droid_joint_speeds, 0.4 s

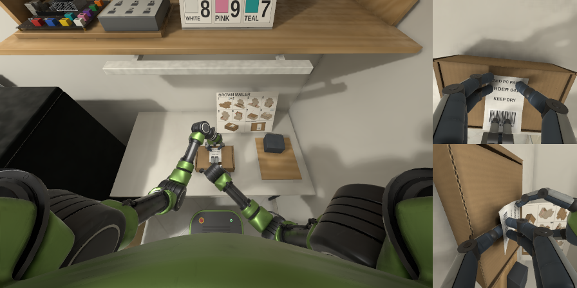R joints -45 -8 102 -11 -84 44, 455 8 100, 82 0 -57, 57 2 82, 0, tips 0 -7 145, 12 9 146, -12 9 146. L joints -17 15 80 38 -82 106, 543 10 97, 2 0 -100, 1 -100 0, 36, tips 0 27 145, 12 -27 146, -12 -27 147. Torso joints 735. Base. Head 0 60. Camera 96 0 925, 50 0 -87, 0 -100 0

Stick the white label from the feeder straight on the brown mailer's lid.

[0.00, 0.00, 0.00, 0.00, 0.00, 0.00, 0.98, 0.000, -0.001, 0.004, 0.000, 0.008, 0.000, 0.000, 0.008, 0.000, 0.00, 0.00, 0.00, 0.00, 0.00, 0.00, 0.69, 0.000, 0.003, 0.000, 0.000, 0.000, 0.000, 0.000, 0.000, 0.000, 0.000, 0.000, 0.000, 0.000, 0.00, 0.00]
